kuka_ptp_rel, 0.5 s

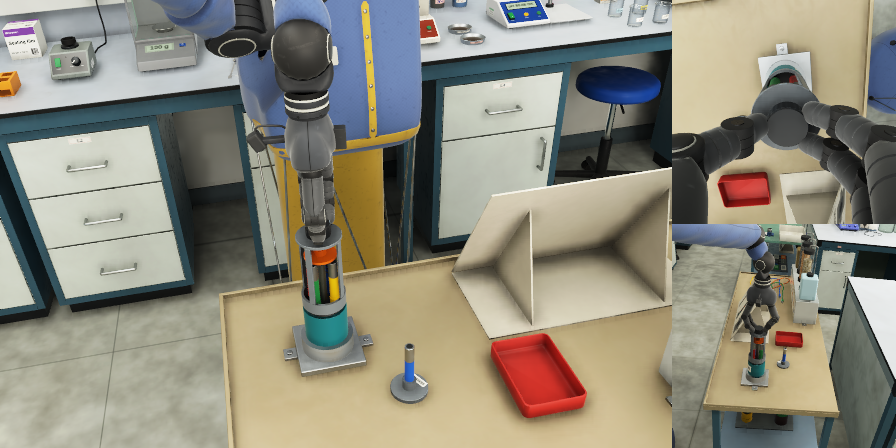R joints 135 31 -127 108 -68 31 -8, 736 -188 1063, 0 0 -100, -98 21 0, 26, tips 0 -24 176, 15 25 177, -15 24 178. Torso joints 590. Camera 1528 -311 1584, -82 16 -55, 22 97 -6

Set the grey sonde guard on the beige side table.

PTP_REL {A1 3.33, A2 -2.31, A3 -5.20, A4 0.53, A5 5.34, A6 1.87, A7 -51.09}
GRIP(11.4)
SET_torso({t1 -1.4})
